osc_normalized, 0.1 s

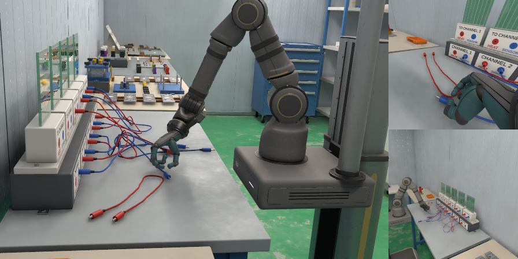R 391 23 20, -11 53 -84, 98 20 0, 1, tips 15 29 90, 15 50 91, 5 37 62. Base. Camera 504 1140 439, -16 -95 -26, -99 15 5

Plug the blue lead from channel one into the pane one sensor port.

[0.002, -0.001, -0.009, 0.000, 0.000, 0.000, 0.81, 0.000, 0.000, 0.000, 0.000, 0.000, 0.000, 0.000, 0.000, 0.000, 0.000, 0.000, 0.000]
